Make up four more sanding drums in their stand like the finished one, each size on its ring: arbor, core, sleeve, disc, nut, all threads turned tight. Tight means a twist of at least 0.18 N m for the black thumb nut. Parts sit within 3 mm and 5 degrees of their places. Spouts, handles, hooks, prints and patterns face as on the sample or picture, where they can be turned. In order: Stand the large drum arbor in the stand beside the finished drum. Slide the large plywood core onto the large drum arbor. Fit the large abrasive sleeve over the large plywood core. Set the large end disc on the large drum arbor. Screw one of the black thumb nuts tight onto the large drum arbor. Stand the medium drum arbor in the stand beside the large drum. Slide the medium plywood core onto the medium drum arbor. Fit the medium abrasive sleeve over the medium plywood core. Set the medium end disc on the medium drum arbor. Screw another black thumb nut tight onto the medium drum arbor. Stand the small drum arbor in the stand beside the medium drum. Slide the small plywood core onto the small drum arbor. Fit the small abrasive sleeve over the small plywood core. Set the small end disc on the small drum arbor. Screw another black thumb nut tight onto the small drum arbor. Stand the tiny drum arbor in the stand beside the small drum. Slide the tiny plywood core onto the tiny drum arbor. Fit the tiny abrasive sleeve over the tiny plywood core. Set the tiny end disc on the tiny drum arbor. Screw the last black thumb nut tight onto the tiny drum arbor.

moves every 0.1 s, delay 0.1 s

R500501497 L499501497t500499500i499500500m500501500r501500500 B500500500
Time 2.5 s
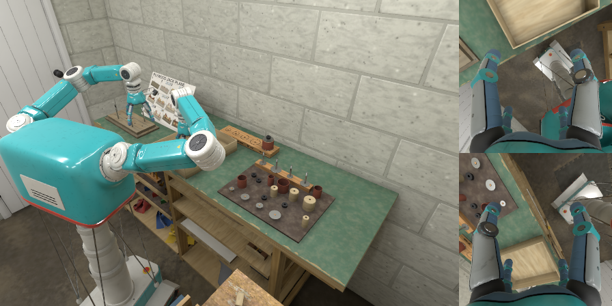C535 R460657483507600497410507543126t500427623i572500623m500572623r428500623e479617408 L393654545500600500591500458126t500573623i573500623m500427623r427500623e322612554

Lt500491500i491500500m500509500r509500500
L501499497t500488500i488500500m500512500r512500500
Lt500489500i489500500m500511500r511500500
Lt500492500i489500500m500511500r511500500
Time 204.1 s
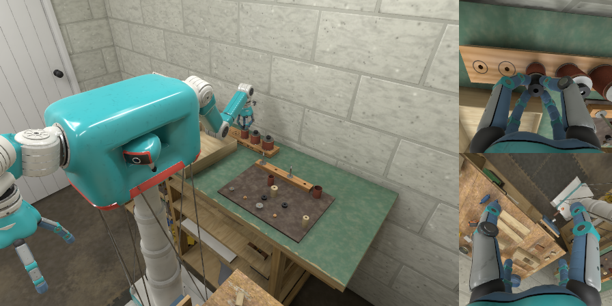C535 R407611325495600493568509573126t500427623i572500623m500572623r428500623e335573326 L519699599500600500599500514023t500517623i518500624m500481624r480500624e481667538

Lt500500499
Lt500496498i495500498m500509497r510500497
L498500498500502500500t500493496i491500495m500514495r516500494
L499500498500505500500t500492497m500514495
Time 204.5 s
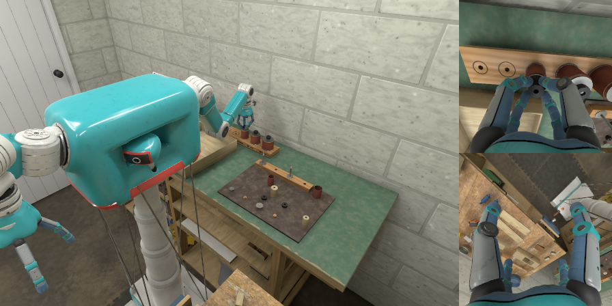C535 R407611325495600493568509573126t500427623i572500623m500572623r428500623e335573326 L519699599500600500599500514022t500516623i515500624m500481623r479500624e481667538

L499500499500514500500i491500495
L499500499500525500500t500493497
L498500498500537500500m499513494
L498500498500546500500i491500495m499514494r515500493
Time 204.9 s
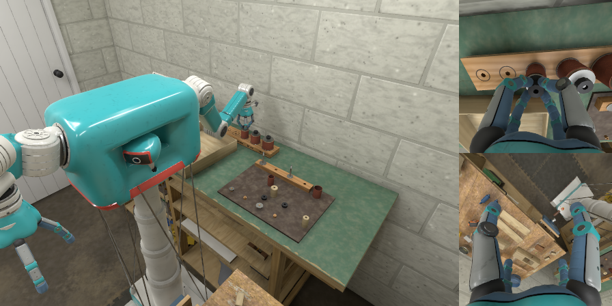C535 R407611325495600493568509573126t500427623i572500623m500572623r428500623e335573326 L519699599500600500600500492020t500515623i514500623m500482624r480500624e478666539

L498500499501551500500t500492496i490500494m499514493r516500493e487485522
L498500499501552500500i488500494m499516493r518500492
L497500499500552500500t500490495i487499493m499517492
L497500499500552500500m499517492
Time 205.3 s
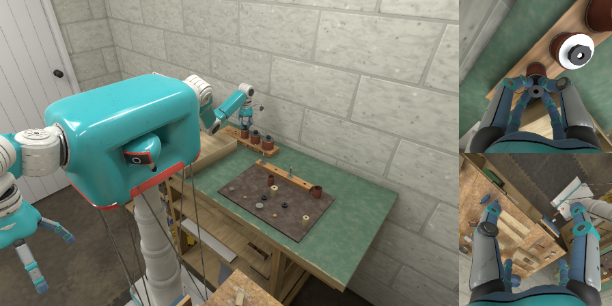C535 R407611325495600493568509573126t500427623i572500623m500572623r428500623e335573326 L520699599500600500569500428019t500515623i514500623m500482623r480500624e469663545

L497500500500552500500m499517492
L497500500501552500500i487499493m499516492
L497501500501551499500i487499493m498516492r518499491
L498501501500551500500i487499493m498516492r518499491
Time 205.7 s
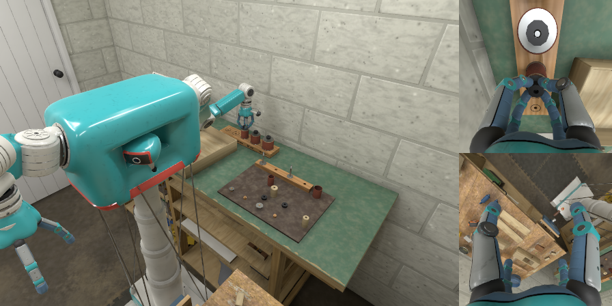C535 R407611325495600493568509573126t500427623i572500623m500572623r428500623e335573325 L519699599499600499507499400019t500515623i514500623m500482623r480500624e462658551

L498501501500551500500i487499493m498516492r518499491
L498501501501552500500i487499493m498516492r518499492
L499501501501552499500i487499493m498516492r518499492
L499501501501551499500i487499493m498516492r518499492
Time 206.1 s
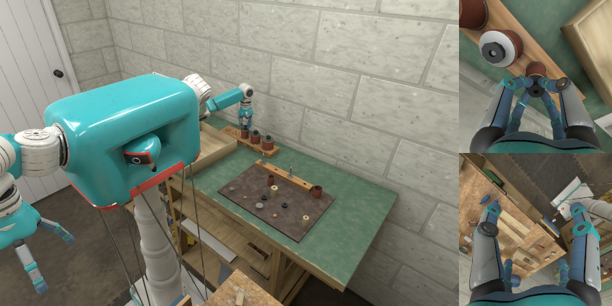C535 R407611325495600493568509573126t500427623i572500623m500572623r428500623e335573326 L519699598499600500427499432019t500515623i514500622m500482623r481500624e457652557

L499501501501551500500i487499494m498516492r518499492
L500501501501552500500i487499494m498517492r518499492
L500501501500552500500i487499493m498517492r518499491
L500501500500552499500i487499493m498517492r518499491
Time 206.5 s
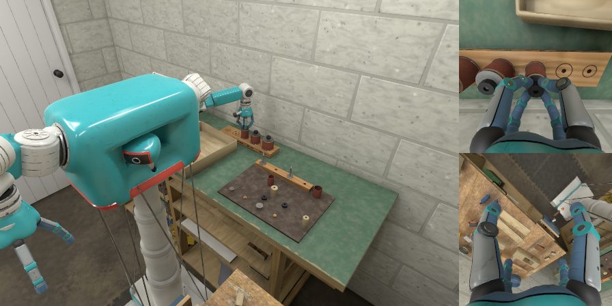C535 R407611325495600493568509573126t500427623i572500623m500572623r428500623e335573326 L519699599499600500400499493019t500514623i514500623m500482623r481500624e453644562

L501501500501552499500i487499493m498517492r518499491
L501501500501552499500i487499494m497517492r518499492
L501501499500552500500i488499494m497517492r518499492e517491507
L501501499500552500500i488499494m497517492r518499491
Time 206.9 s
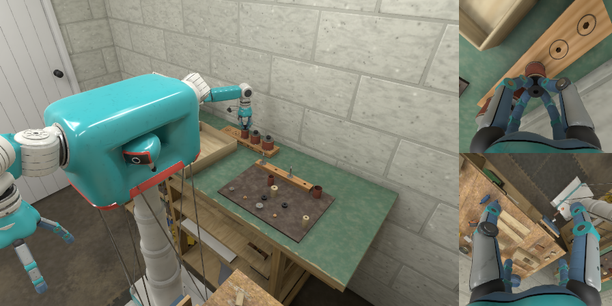C535 R407611325495600493568509573126t500427623i572500623m500572623r428500623e335573326 L519699599500600500431500573019t500514623i514500622m500482623r481500624e451638566

L501501498501552499500i488499494m497517492r518499491
L501501498501552499500i488499494m497517492r518499491
L500501498500552500500i488499494m497517492r518499491
L500501498500552500500t499491495i488499494m497517492r518499491
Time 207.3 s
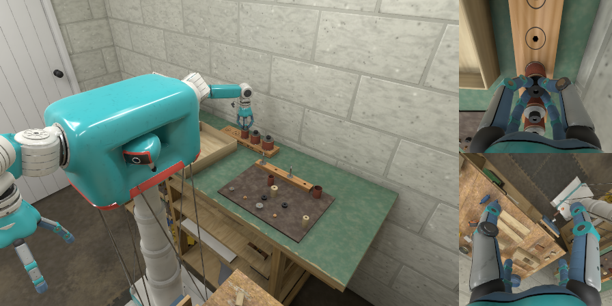C535 R407611325495600493568509573126t500427623i572500623m500572623r428500623e335573326 L519698599500600501503499600019t500514623i514500622m500482623r481500624e450632568

L500501497500552500500t499491495i488499494m497517492r518499491
L499501497500548500500t499491495i488499494m497517492r518499491
L499501497500530499500t499491495i488499494m497517492r518499491
Li488499494m497517491r518499491
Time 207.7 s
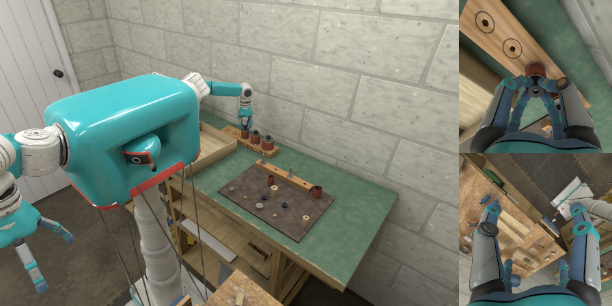C535 R407611325495600493568509573126t500427623i572500623m500572623r428500623e335573326 L519698599500600500565500576019t500514623i514500622m500482623r481500624e451627570

L499501497500502500500t499491496i488499494m497517492r518499491
Lt499491496i488499494m497517492r518499491
Lt499491496i489498494m497517492r518498491
L499501498500499500500t499493497i491499496m497513494r514499494
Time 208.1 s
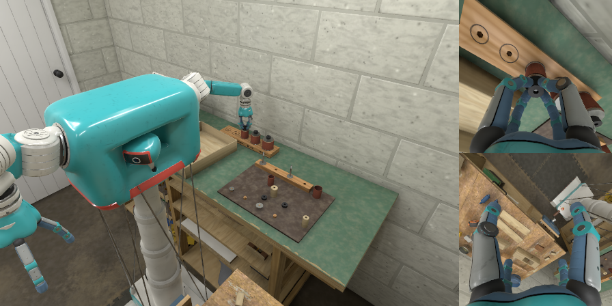C535 R407611325495600493568509573126t500427623i572500623m500572623r428500623e335573326 L519698599500600500578500563019t500514623i514500622m500482623r481500624e451626570

L499501498500497500500t500498499i497500499m499505498r505500498
L499501497500495500500t500501500i501500500m500499500r499500500
L499501497500496500500t500502500i502500500m500498500r498500500
L499501498500496500500t500503500i503500500m500497500r497500500
